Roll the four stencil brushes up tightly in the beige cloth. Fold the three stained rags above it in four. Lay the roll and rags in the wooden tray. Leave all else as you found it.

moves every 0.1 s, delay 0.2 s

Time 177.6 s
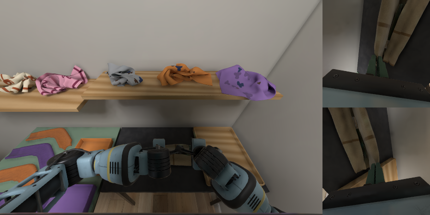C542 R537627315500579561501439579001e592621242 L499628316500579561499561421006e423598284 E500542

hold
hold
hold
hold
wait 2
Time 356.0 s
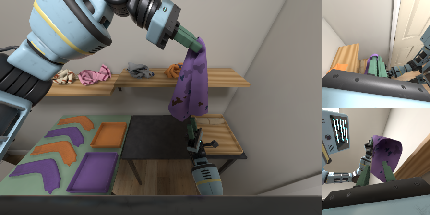C542 R531586324469406517547500588035e555629238 L527518328588547493475533409002e417531306 E500542

hold
hold
hold
hold
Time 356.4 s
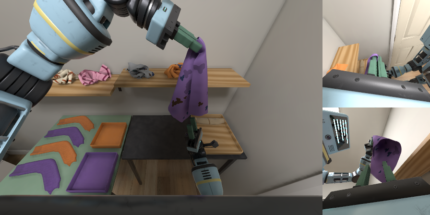C542 R531586324469406517547500588035e555629238 L527518328588547493475533409002e417531306 E500542

hold
hold
hold
hold
hold
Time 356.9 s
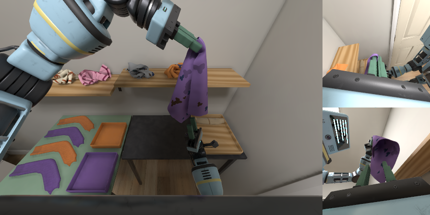C542 R531586324469406517547500588035e555629238 L527518328588547493475533409002e417531306 E500542

hold
hold
hold
hold
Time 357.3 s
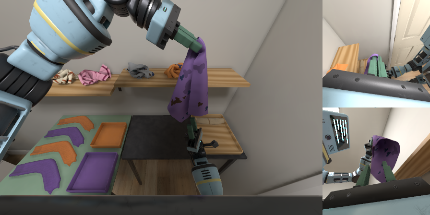C542 R531586324469406517547500588035e555629238 L527518328588547493475533409002e417531306 E500542

hold
hold
hold
hold
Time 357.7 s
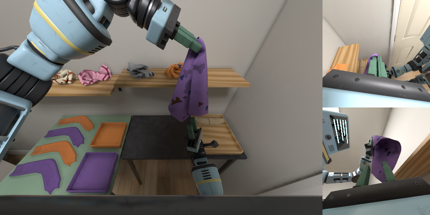C542 R531586324469406517547500588035e555629238 L527518328588547493475533409002e417531306 E500542

hold
hold
hold
hold
hold
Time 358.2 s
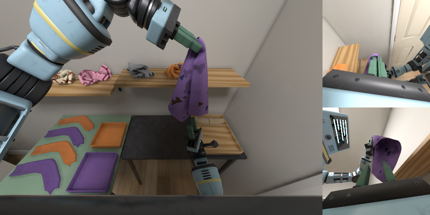C542 R531586324469406517547500588035e555629238 L527518328588547493475533409002e417531306 E500542

hold
hold
hold
hold
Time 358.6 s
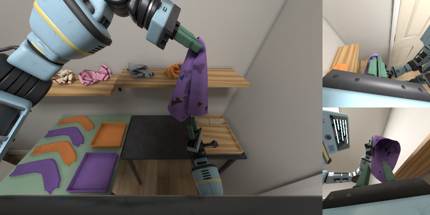C542 R531586324469406517547500588035e555629238 L527518328588547493475533409002e417531306 E500542

hold
hold
R499497500e503500500
R499494500e505501500
R498490500e503501500
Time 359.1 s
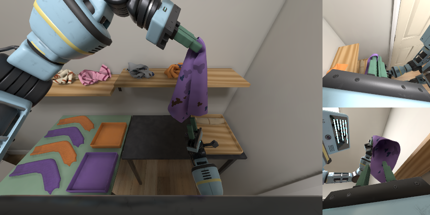C542 R531586324469406517547500588035e555629238 L527518328588547493475533409002e417531306 E500542

R498487501
R497485500
R497486500
R497486500
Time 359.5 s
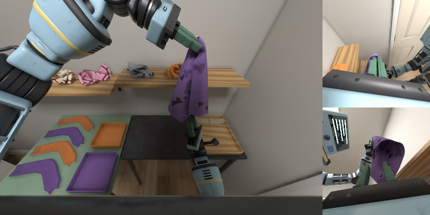C542 R530581324469406517547500588035e556629238 L527518328588547493475533409002e417531305 E500542

R497486501
R497486501
R497486500e501500502
R498489500e501500501
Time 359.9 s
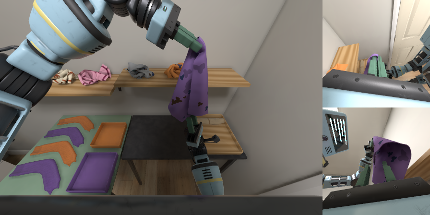C542 R529574324469406517547500588035e554629238 L527518328588547493475533409002e417531305 E500542

R499492500e500499501
Re500499501
hold
hold
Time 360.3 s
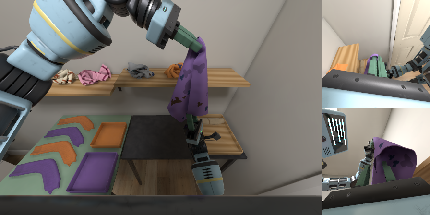C542 R528570324469406517547500588035e554629238 L527518328588547493475533409002e417531306 E500542

hold
R500499500
hold
hold
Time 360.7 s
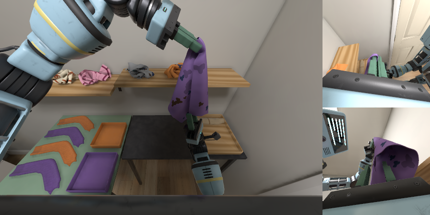C542 R528571324469406517548500588035e554629238 L527518328588547493475533409002e417531306 E500542

R500500500500500501495
hold
R500500500500500500495
hold
